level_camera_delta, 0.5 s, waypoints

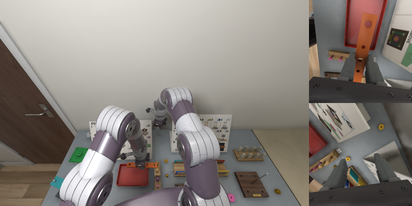R 31 732 522, 0 100 -1, 39 1 92, 61. L -73 780 310, 0 100 -1, 3 1 100, 26. Base. Head -17 43. Camera 1742, 0 69 73, 100 0 0

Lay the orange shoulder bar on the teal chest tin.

R499500500500500500500 L499500500500500500492 B522430533 E500500
